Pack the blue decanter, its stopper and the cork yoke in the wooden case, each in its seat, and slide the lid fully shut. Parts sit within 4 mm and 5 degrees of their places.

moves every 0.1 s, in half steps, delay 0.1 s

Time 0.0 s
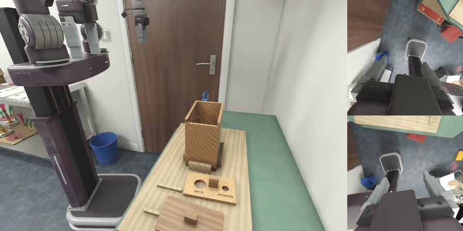C526 R439515382500600500496500400094e392418413 L457513525500600500496500400094e402416511

hold
R500498500 B503498498
B511493492
L501498497 B522486483
B532479476
B540473470
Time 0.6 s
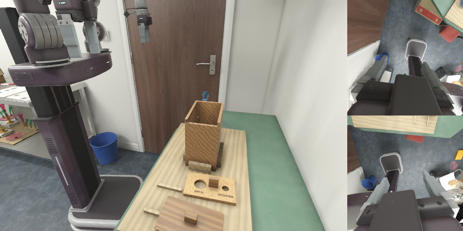C526 R441514376500600500492500400094e395418409 L464513519500600500492500400094e408416507

B546469465
L503500496 B550467461
B552465460
B551466461
R497500499 B548468463
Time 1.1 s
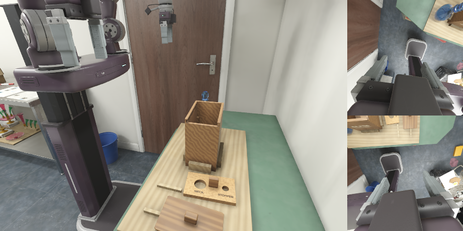C526 R455515347500600500478500402094e412418388 L497513485500600500479500402094e437416484

B542472467
B535477473
B526483480
B515490488
hold
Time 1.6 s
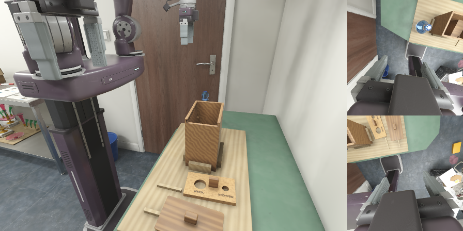C526 R461515324500600501468501405094e423418369 L518513457500600501468501405094e459416461

hold
hold
hold
hold
hold
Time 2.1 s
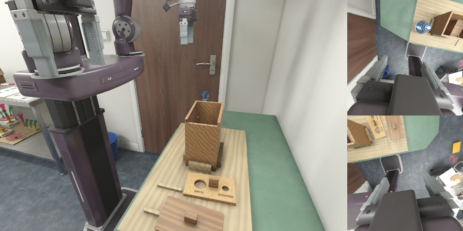C526 R460515325500600500468500405094e424418368 L517513458500600500468500405094e461416460

hold
hold
hold
hold
L506514488500500500462
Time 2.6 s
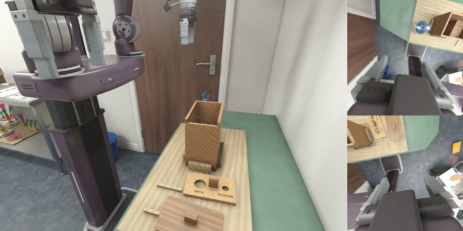C526 R461515325500600500468500405094e424418368 L517513458500600500468500405094e461416460

L513534474
L523554461
L530568451
L530578445
L530582442
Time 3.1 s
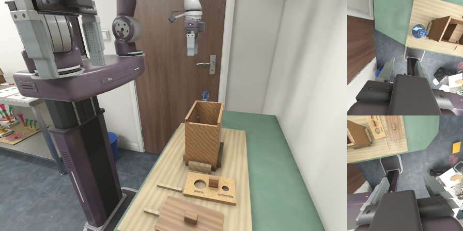C526 R461515325500600500468500405094e424418368 L523526448499600501468501405056e473419457

L532580441
L532580441
L530576442
L528570449
L520554461
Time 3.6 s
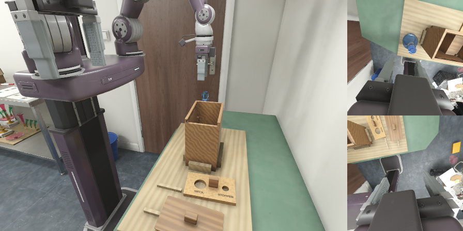C526 R461515324500600500468500405094e424418368 L532548432499600501468501405056e495431445

L513534474
L506516488
hold
hold
hold
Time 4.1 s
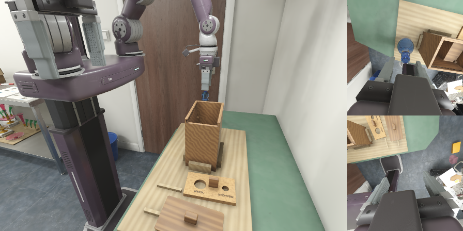C526 R461515324500600500468500405094e424418368 L535555428500600500468500405056e502438440

hold
hold
hold
L497496503
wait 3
L498516501500500500496
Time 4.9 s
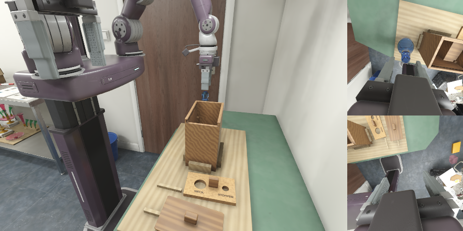C526 R461515324500600500468500405094e424418368 L535555428500600500468500405056e502438440

L498536501
L496556501
L496570501
L496566501
L496556501
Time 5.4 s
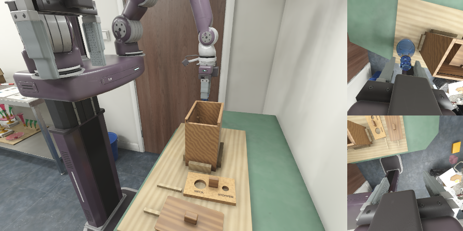C526 R461515324500600500468500405094e424418368 L534567428499600500468500405052e508446437

L496540501
L497526500
L498512501
hold
hold
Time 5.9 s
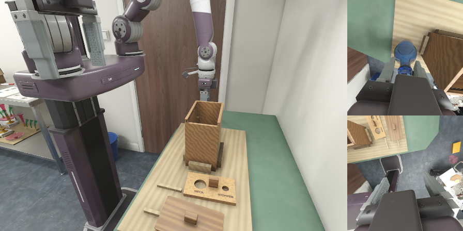C526 R461515324500600500468500405094e424418368 L534577428500600500468500405052e513454435

L498498501499500498460
L498498501499500498460
L498498501500500500460
L498498501500500500490
L498498501500500500490
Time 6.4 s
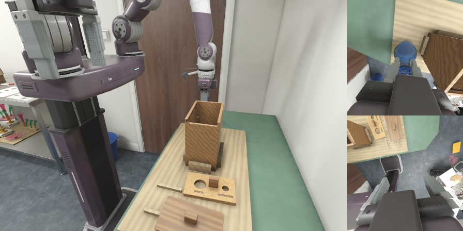C526 R461515324500600500468500405094e424418368 L534577428500600500468500405032e514454435

L498498501500500500490
hold
hold
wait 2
L498482501
L498462501
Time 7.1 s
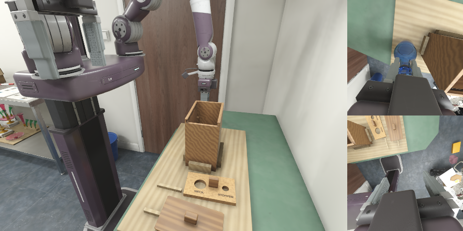C526 R461515324500600500468500405094e424418368 L534577428500600500468500405032e513454435

L498436501
L498416504
L499400506
L499394506
L498392504498498501500
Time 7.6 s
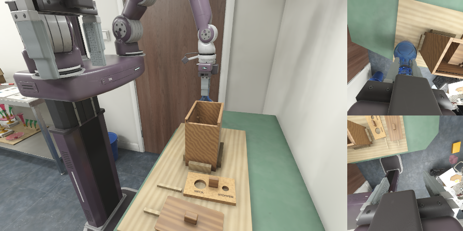C526 R461515324500600500468500405094e424418368 L534559428500600500468500405032e504440440

L499392498
L499392486
L496398470
L492414445
L489434422
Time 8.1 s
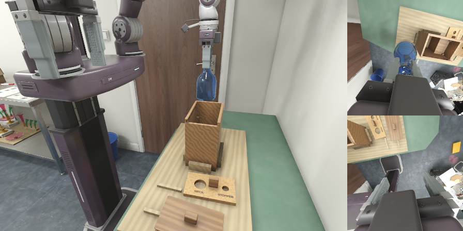C526 R461515325500600500468500405094e424418368 L534531425500600500469500405032e487426445

L487462408
L487486400
L486504409
L487510423
L490510446
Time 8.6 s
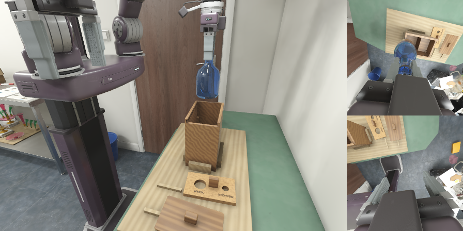C526 R461515324500600500468500405094e424418368 L532523401500600500469500405032e485427436

L494506467
L495502484
L497498497
hold
hold
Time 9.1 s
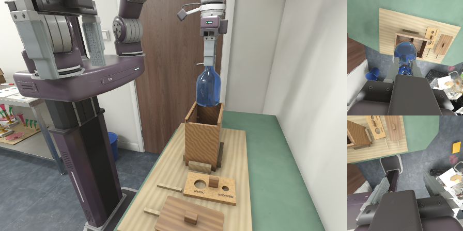C526 R461515324500600500468500405094e424418368 L530525393500600500469500405032e486430430

hold
L500506503
L500516503
L498526504
L498536504
L500552503
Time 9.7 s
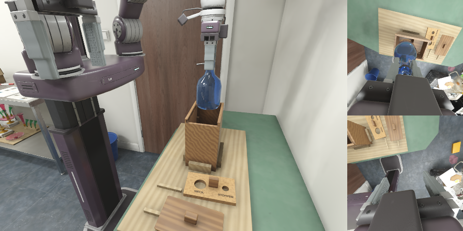C526 R461515324500600500468500405094e424418368 L531529393500600500469500405032e488432429

L498566501
L497572503502500499500
L497572503
L497574503
L497574503
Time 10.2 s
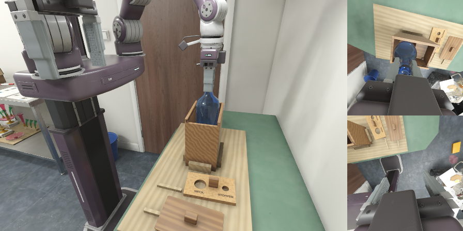C526 R461515324500600500468500405094e424418368 L531548393500600500469500405032e495440423

L500572503
L500570503
L497560503
L497548503
L498530501
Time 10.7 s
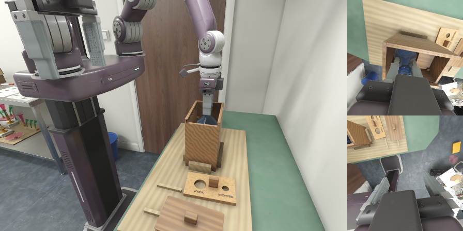C526 R461515324500600500468500405094e424418368 L531569393500600500469500405032e502453417

L498516504
L498504504
hold
L498496501
hold
hold
